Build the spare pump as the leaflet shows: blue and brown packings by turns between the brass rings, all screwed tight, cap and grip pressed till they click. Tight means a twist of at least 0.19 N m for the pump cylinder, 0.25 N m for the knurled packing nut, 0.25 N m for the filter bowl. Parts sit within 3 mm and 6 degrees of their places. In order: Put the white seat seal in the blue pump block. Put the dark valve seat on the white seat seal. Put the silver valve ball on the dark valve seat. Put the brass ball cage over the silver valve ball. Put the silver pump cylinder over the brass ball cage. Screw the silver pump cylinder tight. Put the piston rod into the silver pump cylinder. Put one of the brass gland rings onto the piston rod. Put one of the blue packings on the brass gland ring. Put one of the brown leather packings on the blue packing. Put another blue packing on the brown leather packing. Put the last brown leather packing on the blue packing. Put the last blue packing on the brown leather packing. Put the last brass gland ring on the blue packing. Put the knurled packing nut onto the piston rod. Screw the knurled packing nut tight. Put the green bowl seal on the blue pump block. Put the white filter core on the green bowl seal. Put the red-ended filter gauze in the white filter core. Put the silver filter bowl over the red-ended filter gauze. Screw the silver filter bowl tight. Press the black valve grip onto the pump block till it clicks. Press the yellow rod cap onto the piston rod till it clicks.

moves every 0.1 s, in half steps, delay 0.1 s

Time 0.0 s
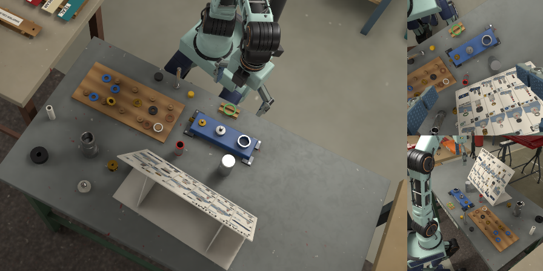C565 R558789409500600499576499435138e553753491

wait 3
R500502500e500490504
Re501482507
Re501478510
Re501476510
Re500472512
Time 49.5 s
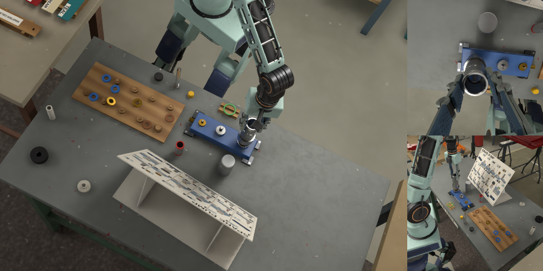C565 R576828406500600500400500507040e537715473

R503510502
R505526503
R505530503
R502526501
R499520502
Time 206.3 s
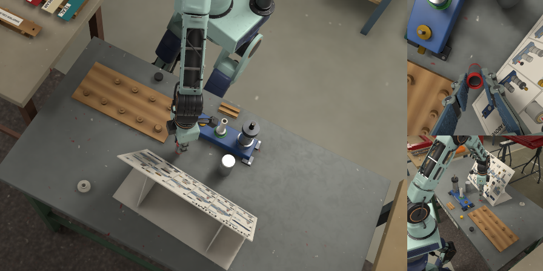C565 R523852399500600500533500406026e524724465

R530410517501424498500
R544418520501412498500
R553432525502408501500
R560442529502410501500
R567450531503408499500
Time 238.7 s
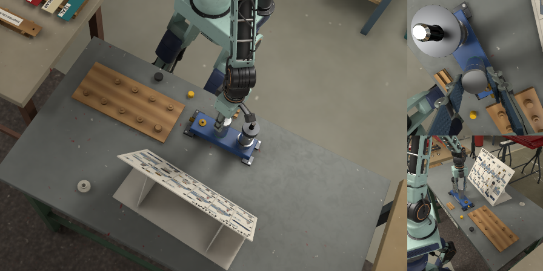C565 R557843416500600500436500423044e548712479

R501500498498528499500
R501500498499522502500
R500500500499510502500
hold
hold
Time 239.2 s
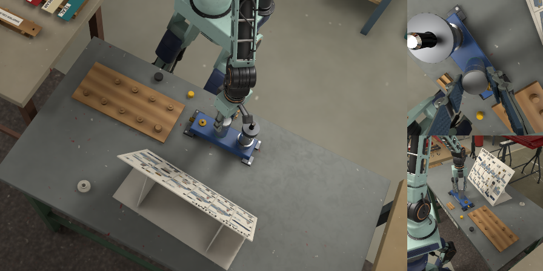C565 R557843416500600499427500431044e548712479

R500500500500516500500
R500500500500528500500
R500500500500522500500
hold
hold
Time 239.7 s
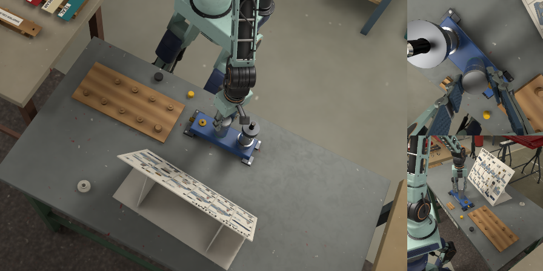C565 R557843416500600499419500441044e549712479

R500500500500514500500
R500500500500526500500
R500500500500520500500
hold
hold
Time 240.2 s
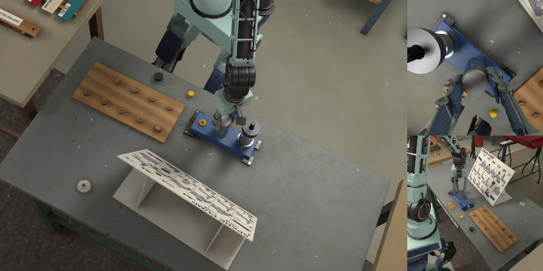C565 R557843416501600499413500452043e550711479

R500500500502500501514
R500500500500500500509
hold
hold
R500500500500494500500
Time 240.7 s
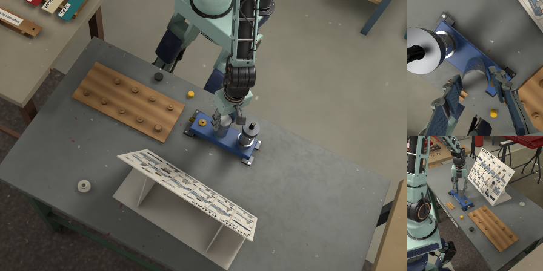C565 R557843416501600499412500452052e550711480

R500500500500462500500
R498500499500426500500e478502494
R498500499500402500500
R498500499500390500500
R502500501500384500500
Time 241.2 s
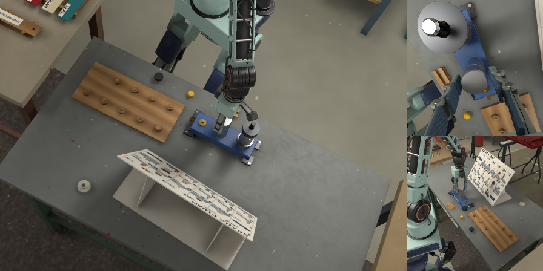C565 R557843416500600499454500411052e546712479

R500500500500384500500
R500500500501392498500
R501500498501412498482
R500500500500446500500
R500500500
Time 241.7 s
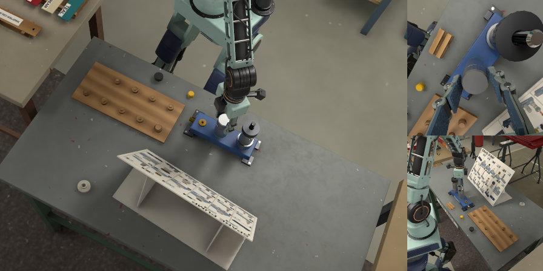C565 R557843415501600500545500411045e540712478

hold
hold
hold
R500500500500514500500
R500500500500524500500
R500500500502520501500
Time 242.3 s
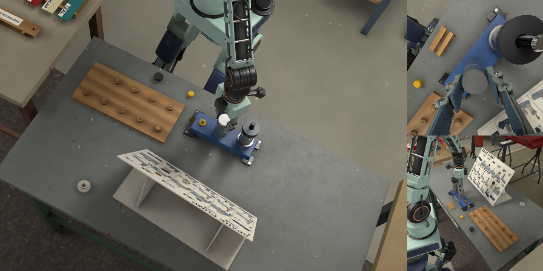C565 R557843415501600499545499411043e540712478

hold
hold
R500500500500504500515
R500500500500504500509
hold
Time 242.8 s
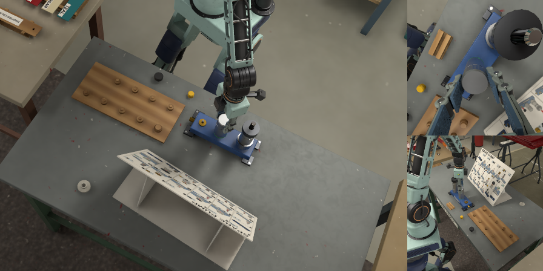C565 R557843415501600500539499408044e540712478

hold
hold
hold
hold
hold
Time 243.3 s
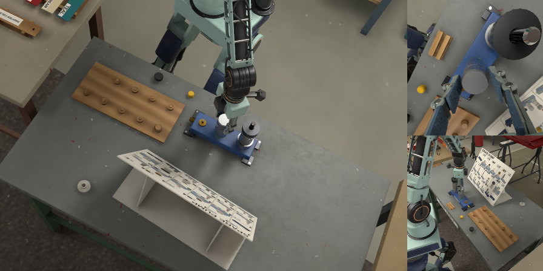C565 R557843415501600500537499407053e540712478

R500498500
R500486500e493496508
R499470502
R494446506
R485430515500500500503
R462444536503500499503
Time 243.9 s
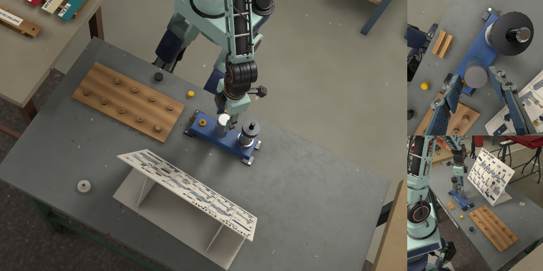C565 R556834416501600499537499407053e540708486

R440470558504500497495
R428490567502498497500
R426502571502498497500
R426512571504498497500
R427518569504498497500
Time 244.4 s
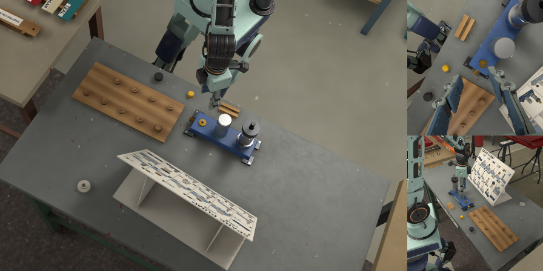C565 R541828431503600500538499408050e539704500

R428522567502498497500
R428526567502498497496
R431530567504498497500
R431534567504498497500
R433540563502498497500
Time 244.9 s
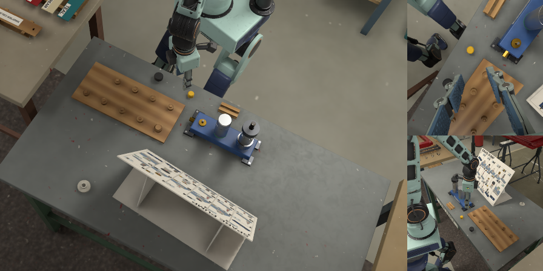C565 R520835449507600502540499408046e537702506

R435546560502498497500
R439554555
R451558546503498499500
R470550529
R486536513
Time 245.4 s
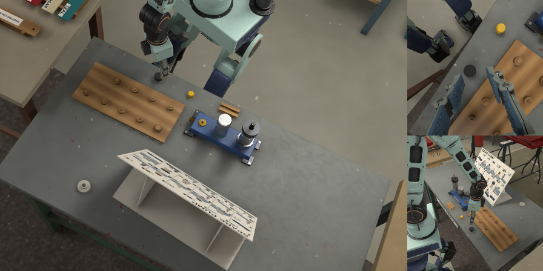C565 R503848465510599504542499409046e526705501

R495518504
hold
hold
hold
R503512502
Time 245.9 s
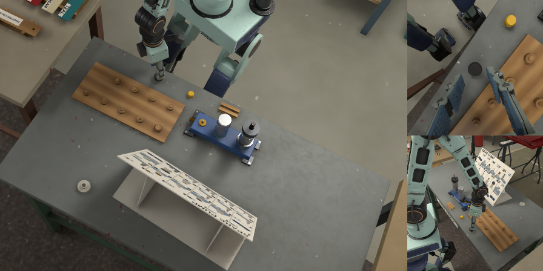C565 R501853467509599504542500409046e522707498

R505528503
R506542501
R504546500
R502538501
R499524502
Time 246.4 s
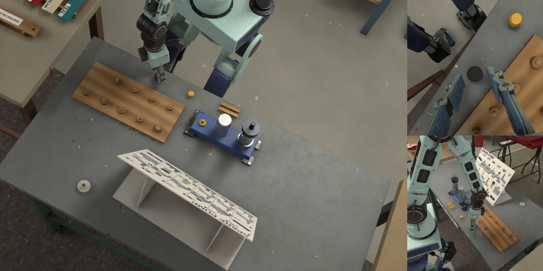C565 R502861467509599504542500409046e516711492

hold
R500502500
hold
hold
R500500500500500500476
hold
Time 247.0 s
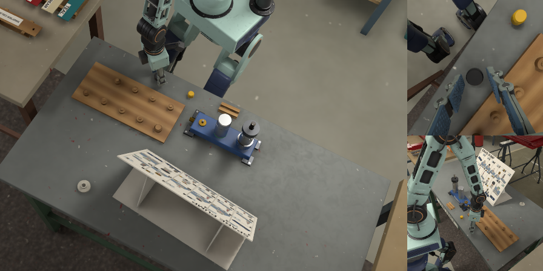C565 R502865467509599504542500409046e514712490

hold
hold
hold
hold
R500498500
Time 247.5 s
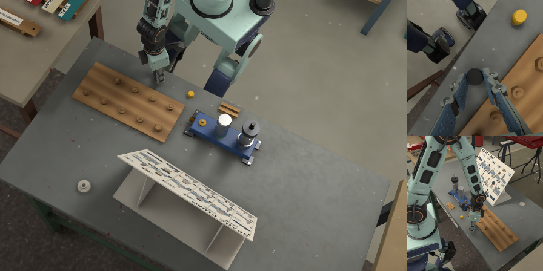C565 R502865467509599504542500409030e514712490

R500486500
R501470498500494500500
R510446490497474501500
R523432476496452503500
R538436461496436503500
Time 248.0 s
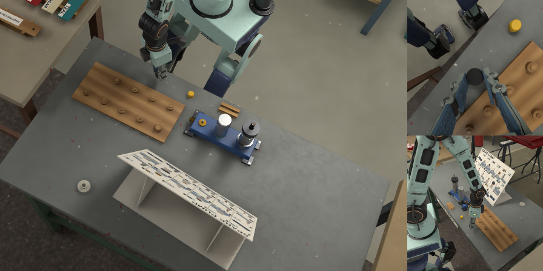C565 R504856465508600504553499415030e519709495

R548450447496422503500
R551468442497418501500
R554478441499416502500
R553486442499416502500
R550490443499416502500
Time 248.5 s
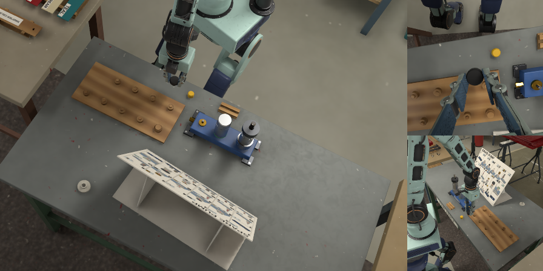C565 R518845451501600506597500474030e530705499

R550496443500418500500
R551500442502418501500
R556504437502418501500e486518455
R559506435502418501500
R558512434504426500500
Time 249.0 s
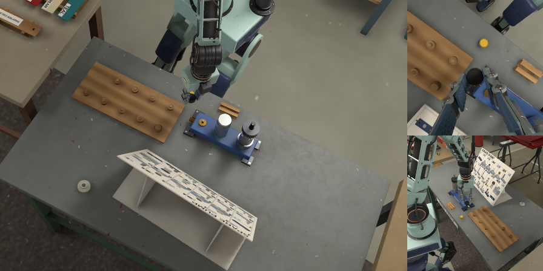C565 R533845435495600506587502550030e530708490

R556518437504438500500
R542522455502458501500
R523520476500476500500
R509510491498490499500
hold
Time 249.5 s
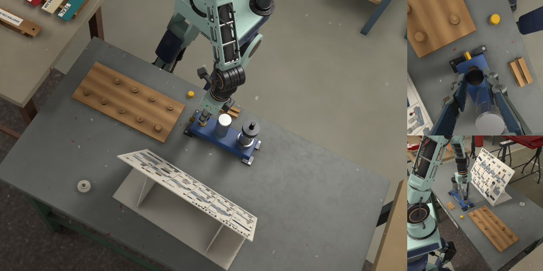C565 R544850423491599506557500582030e528715476

hold
R500500500
R498502499
R497508498
R495514497
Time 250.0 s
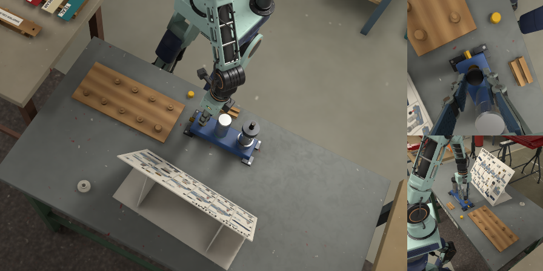C565 R544850423492599506557500582030e528715475

R495518497
R497516498
R501510498
hold
hold
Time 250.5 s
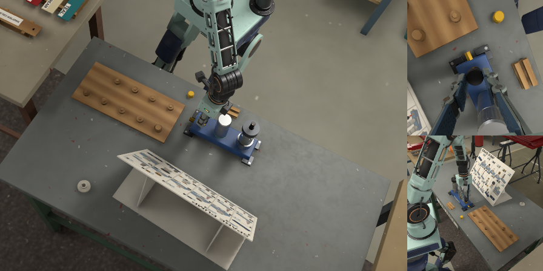C565 R543853422491599506558500582030e528717473

R501506498
R501512498
R501516498
R501516498
hold
hold
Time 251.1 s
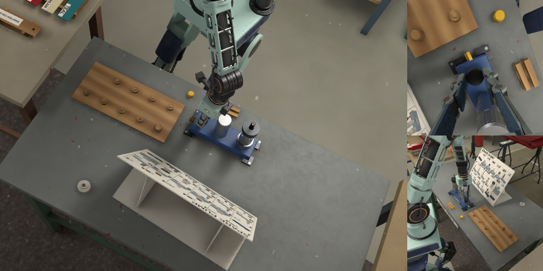C565 R543855423491599505558501582030e528718472

R501506498
R501498498
R501496498
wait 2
R502498497
R502500497501500498515
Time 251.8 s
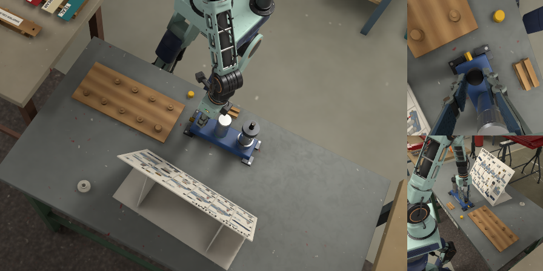C565 R543855423491599505558501582030e528718472

R502500497501500498510
R498502499
hold
R499498502
R499484502
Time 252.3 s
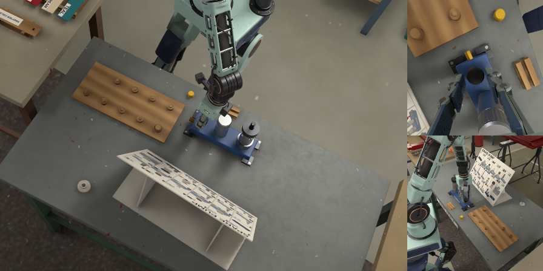C565 R543855422492599506558500582040e528718472

R498468508500504500500
R489462535497528501500
R475466569496554500503
R467484587495572497500
R469504593497582496496
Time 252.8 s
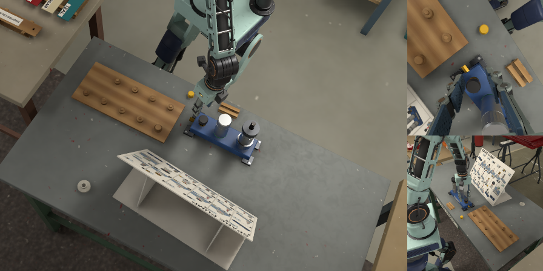C565 R538847435495600505582502557043e530709487

R469524588499582497500
R472536578498574499500
R481538554500550500500
R493530526500526500500
R498518508
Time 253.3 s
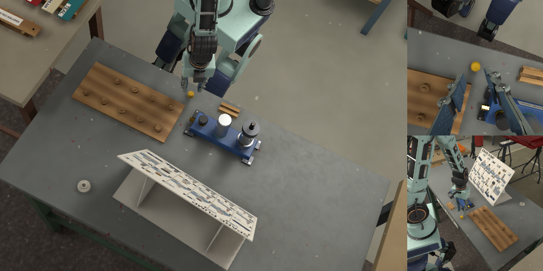C565 R532854451499600505600500505038e531707492

R499506502500502500500
hold
R500500500
R500502500
R502512501
R503526502
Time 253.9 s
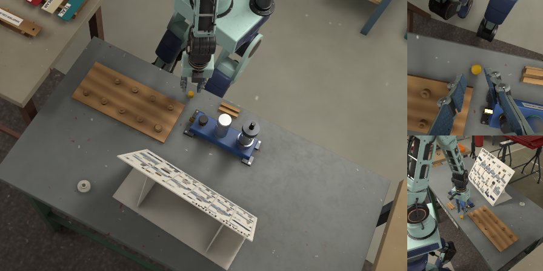C565 R532856452500600505600500502038e530708490

R503540502
R502546501
R500538500
R500522500500500500500
R500510500
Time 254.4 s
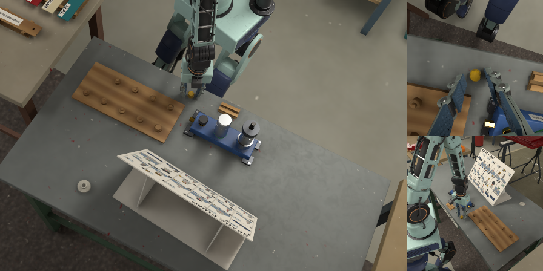C565 R532866452500600505600500503038e529713479

hold
hold
hold
R500500500500500500474
hold
hold
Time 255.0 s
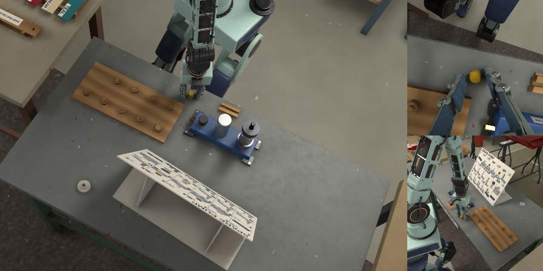C565 R532867452500600505600500502035e529714478

hold
hold
hold
R500490500
R500474500
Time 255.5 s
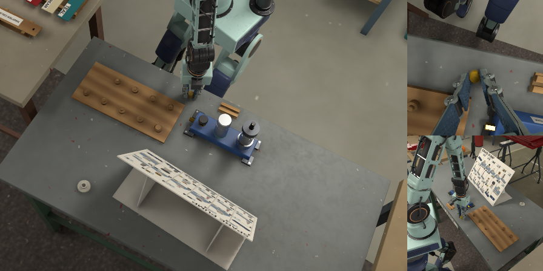C565 R532867452500600505600500502020e529713479

R504448497
R510420490
R520404481
R529402468503498499500
R541408456
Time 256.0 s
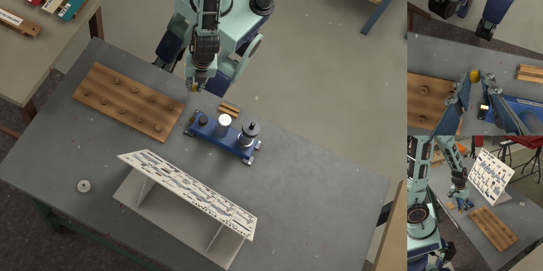C565 R535848449499600505600501503020e535704498

R548414447
R554422441501498498500
R559428435
R564436430500498500500
R566444427
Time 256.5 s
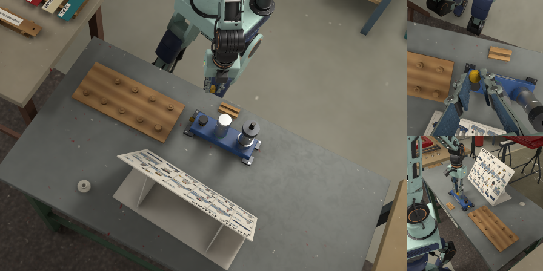C565 R550825434499600506600500504020e540704500

R570450424
R572456421
R573466419498498499500
R574480420
R562498434
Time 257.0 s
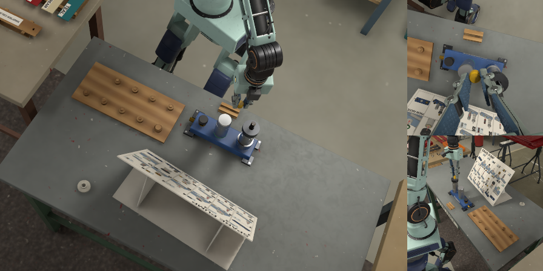C565 R567814416499600506600501505020e540708487

R539514455
R516518479
R506508494
hold
hold
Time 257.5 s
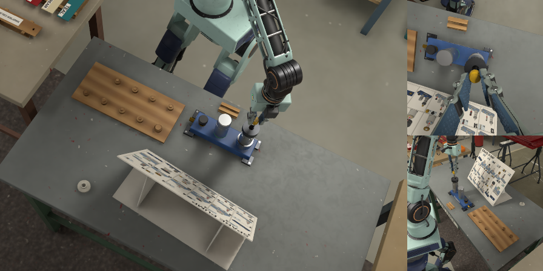C565 R577816406499600505600500505020e541713476

hold
R500510500
R498518499
R498522499
R501516498
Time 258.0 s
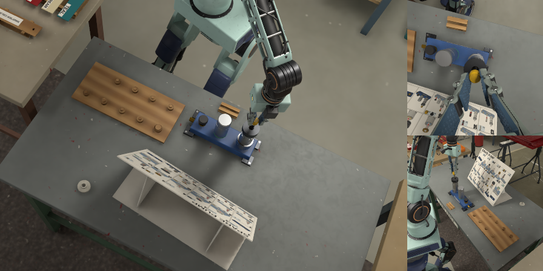C565 R577818406499600505600500505020e541714475

R500508500
R500502500
hold
hold
R500506500
R500514500
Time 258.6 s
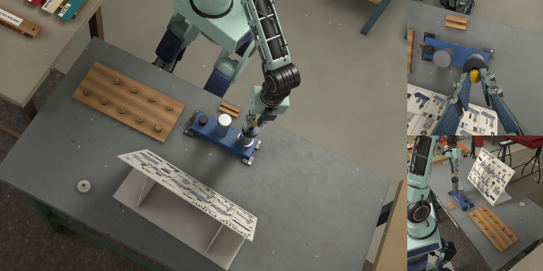C565 R577820406499600505600500505020e541714475

R500518500
R500516500
R500514500
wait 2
R500508500
R500504500500500500515
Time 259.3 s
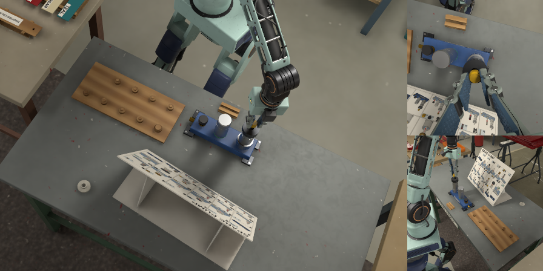C565 R577822406499600505600500505020e542715474

R500502500500500500511
hold
hold
R498496499
R498482499
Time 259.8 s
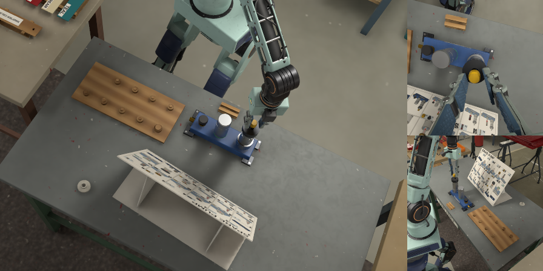C565 R577822406499600505600500505031e542715474

R501464498
R504438489
R507422479
R508438473
R508464473
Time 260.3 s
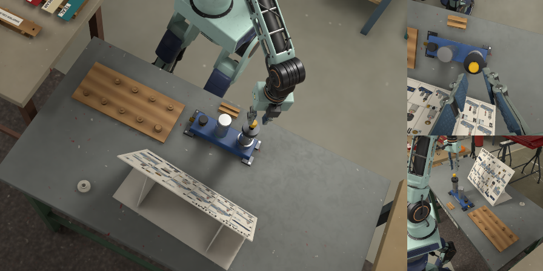C565 R577809403500600505600500505031e542713476

R505486482
R501496494
hold
hold
hold
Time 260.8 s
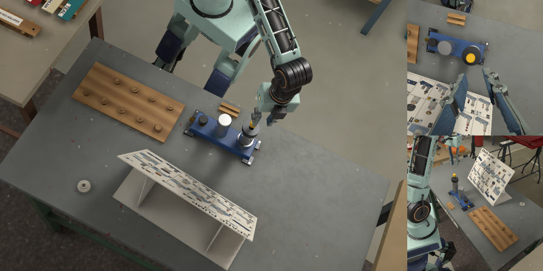C565 R578804399499600505600500505031e543714474

hold
hold
hold
hold
hold
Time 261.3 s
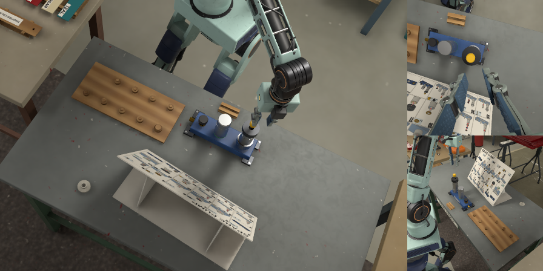C565 R578804399499600505600500505031e543714474

hold
hold
hold
hold
hold
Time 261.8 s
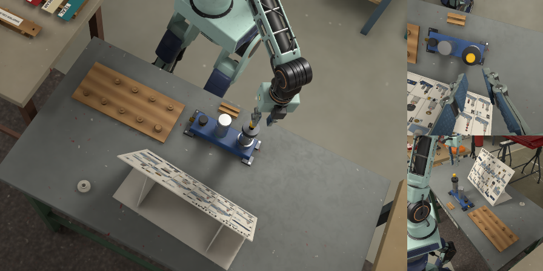C565 R578804399499600505600500505031e543714474

done
